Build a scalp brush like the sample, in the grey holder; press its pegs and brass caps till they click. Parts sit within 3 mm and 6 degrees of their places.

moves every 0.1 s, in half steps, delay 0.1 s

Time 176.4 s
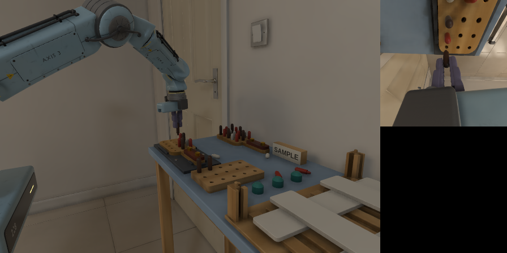C513 R488553472500600500423500436010e454470405

R500502500
hold
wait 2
R500508500
R500516500
R500516500
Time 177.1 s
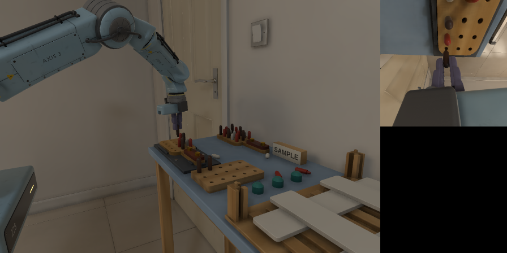C513 R487555472500600500423500436010e454471405

R500514500
R500516500
R499520497
R499526497
R499530497
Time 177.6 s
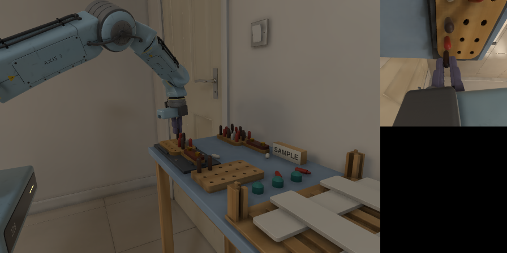C513 R487558472500600500423501436010e455473406

R499524497
hold
R501512498e507508494
R500502500
hold
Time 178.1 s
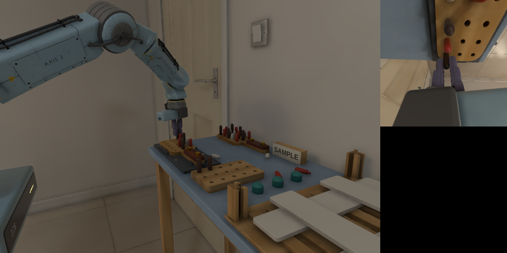C513 R487559472500600500423500436010e455474405

R500500500
hold
hold
R501500498500500500510
R500500500500500500505
R500500500
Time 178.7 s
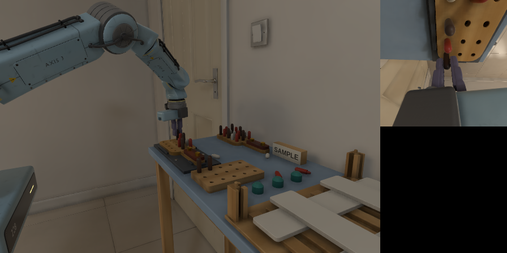C513 R487559472500600500423500436016e455474405

hold
R502492501
R502478501
R506456496506500502500
R516434485510500508500
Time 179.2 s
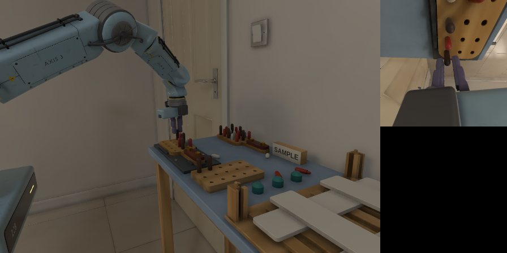C513 R488554472499600501423500436016e455471404

R529430468516500514500
R538448456525498520500
R544470446528498523500
R546488445530500524500e555520410
R546498447530500524500
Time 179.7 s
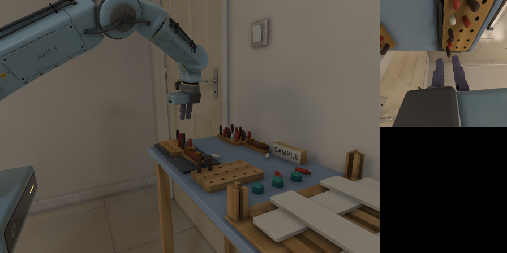C513 R499542459479594526423501436016e465468383

R546500445529500526500
R546502445529498526500
R546510445530498524500
R546530445530500524500
R546554447529500526500
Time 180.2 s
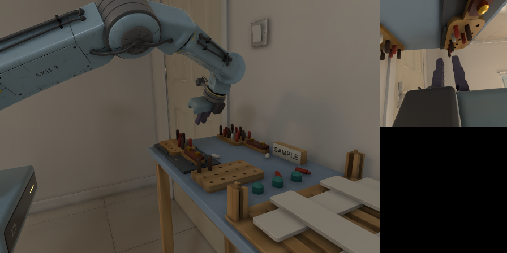C513 R511544445461579547424501436016e476483364

R542568451526500522500
R536572456523500519500e526606469
R527562467518500515500
R515548482510500508500
R503522497
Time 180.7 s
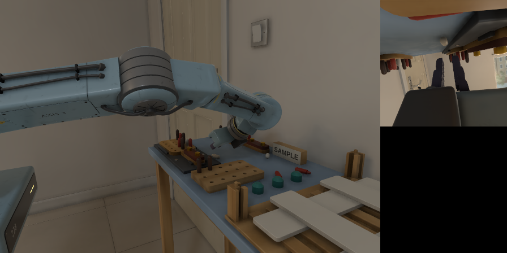C513 R520561435449561561424500435016e482507357

R500508500
hold
hold
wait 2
R500508500
R499516502
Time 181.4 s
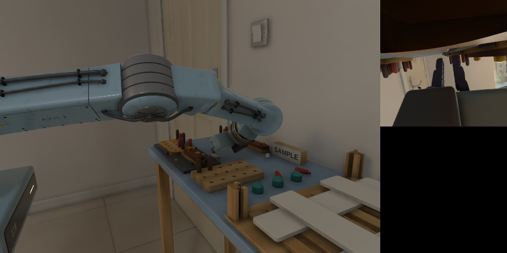C513 R520563435449561560424501435016e483508358

R499518502497500501500
R500518500
R499514497
R499510497
hold
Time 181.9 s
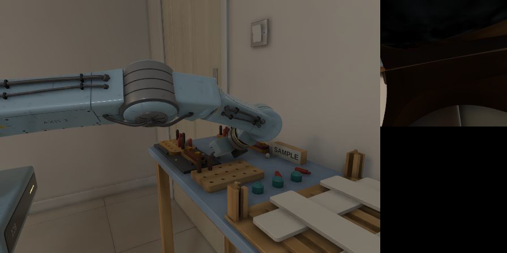C513 R520566435449562560424499435015e483510359

R498504499
hold
hold
R498502499500498500486
hold
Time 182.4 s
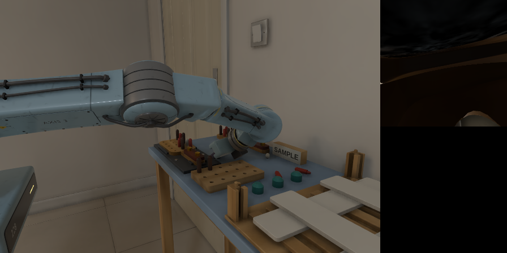C513 R520567435449562560424499435014e483510359

R500500500
hold
R500498500
R500486500
R497470501499500497500
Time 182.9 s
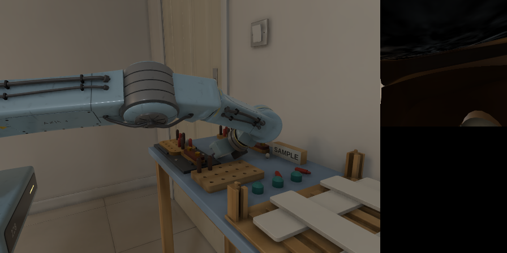C513 R519566434448562559424499435010e483510359

R492448505494500493500
R488432510487500489500
R482428515478500483500
R475436516474500478500
R472458517472500477500e473414520
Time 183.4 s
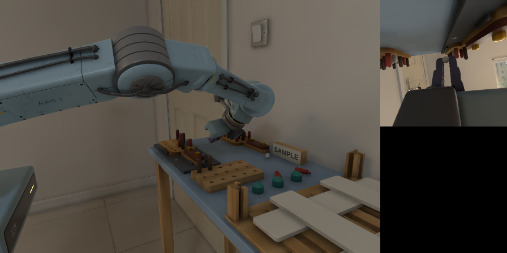C513 R516551437456574551424500435010e479488360

R474482518472500477500e475434527
R475498521472500477500e474444535
R474500518471502474500e469444542
R474502518471502474500
R476502519472500477500
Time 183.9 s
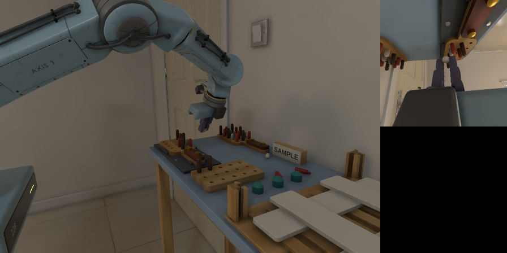C513 R508548442476592529423500436010e471472369

R476500519472500477500
R474500518472500477500
R474500518472500477500
R474500518470500476500
R474500518470500476500
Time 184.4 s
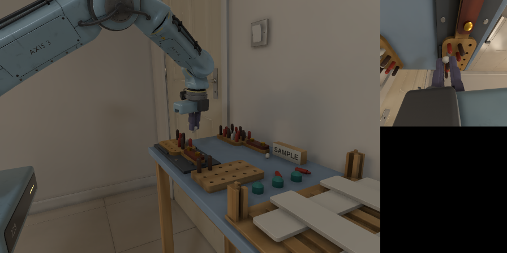C513 R501548447499600501423500436010e460462386

R474500518472500477500
R474498518472500477500
R474498518472502477500e461498560
R474498518472502477500
R474500518470500476500
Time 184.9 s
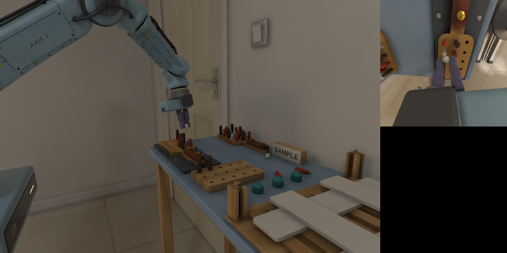C513 R494548452521594475423500436010e448460403

R471502519470500476500
R474510518472500477500
R480528514477500481500
R482544513482500485500
R491542507490500492500
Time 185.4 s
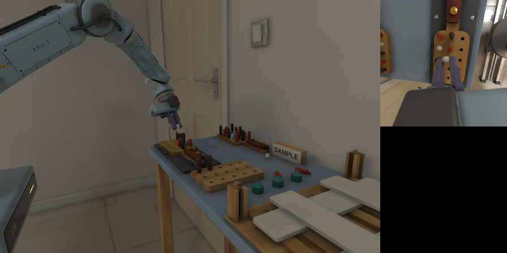C513 R488553456538580454423500436010e438467419

R496530500
R500514500500500500500
hold
hold
hold
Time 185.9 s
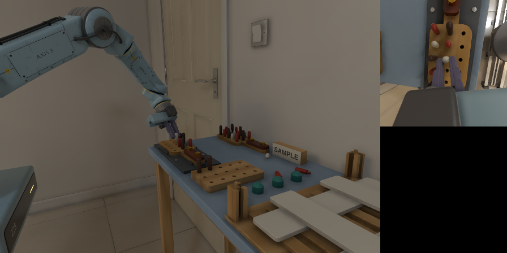C513 R487557457539579453423500436010e437470421

hold
R499506497
R500514496
R501516498
R500514500
R498516499
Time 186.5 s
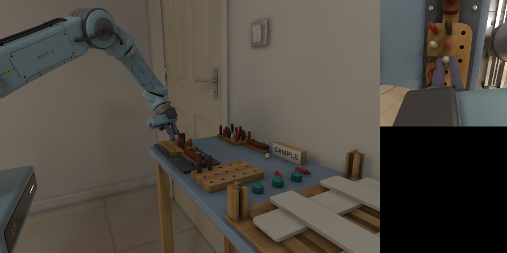C513 R487560456539579453423500436010e438471422

R499520497
R500524496
R500524496501500503500
R500520496
hold
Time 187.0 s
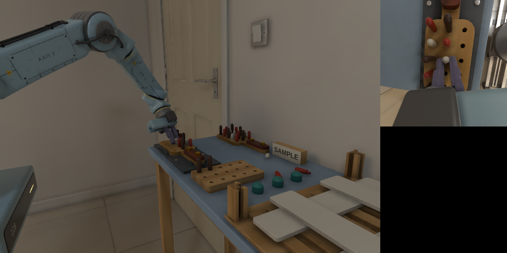C513 R487562456540579453423501436011e438472422

R501512498
R501504498500500500500
hold
hold
R501504498500500500510
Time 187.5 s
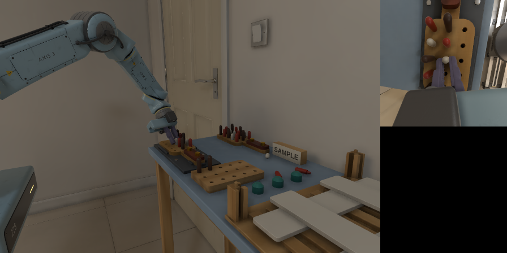C513 R487563456540579453423500436010e438472422

R500504500500500500505
hold
hold
R501496498e507498494
R502484501
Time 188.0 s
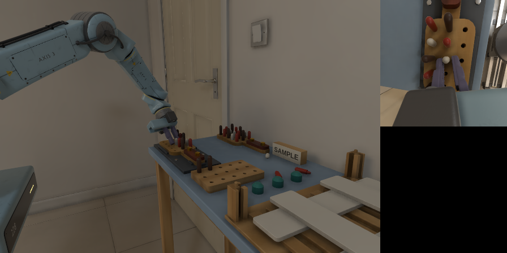C513 R487562456540579453423500436016e439473422

R503462499500502500500
R502440494501502503500
R510438478506504507500
R523454455513508511500
R534476438519512513500
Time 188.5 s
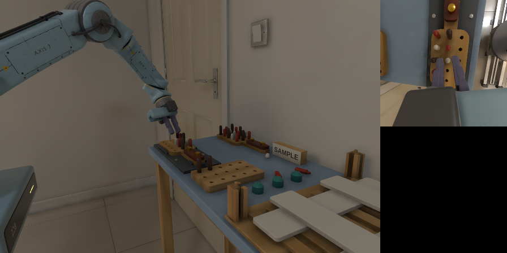C513 R490550452534583456421500439016e440463414

R538490427523514517500
R538500422525516518500e551470408
R541502419528516517500
R541504419528516517500
R541502419526516516500
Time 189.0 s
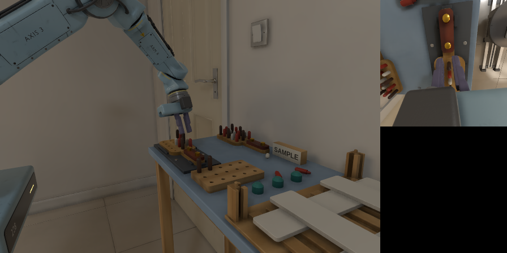C513 R500549430515595474413500451016e452454389

R539512423527514514500
R539526425527514512500
R537542430526514512500e545524414
R532556444522510510500
R523554462514508507500
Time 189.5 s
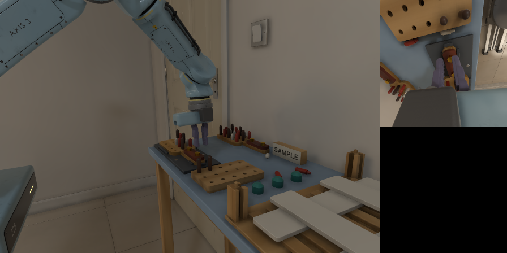C513 R511557411501600497407500463016e463458367

R511538483507504503500
R502522494
hold
hold
hold
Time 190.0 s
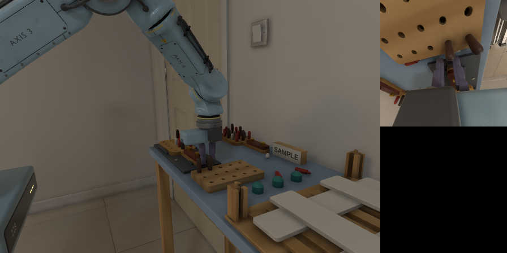C513 R512563409500600500407500464016e466461364

hold
hold
R500500500500500500522
hold
hold
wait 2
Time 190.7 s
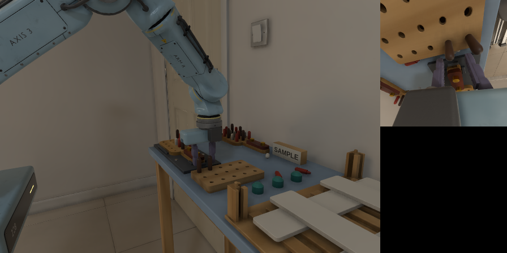C513 R512563409500600500407500464038e466461364

hold
R500506500
R499514502
R499520502
R500524500
R500522500
